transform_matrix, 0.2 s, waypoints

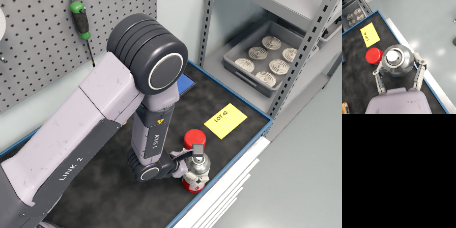R 410 -75 108, 66 -23 -72, -34 -94 0, 65. Camera 117 -251 810, 42 39 -82, 71 -71 2
matrix: 0.675 -0.337 0.656 0.410 -0.244 -0.941 -0.233 -0.075 0.696 -0.003 -0.718 0.108; gripper: 0.065

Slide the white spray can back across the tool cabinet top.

matrix: 0.662 -0.383 0.644 0.396 -0.277 -0.924 -0.265 -0.055 0.696 -0.003 -0.718 0.115; gripper: 0.055
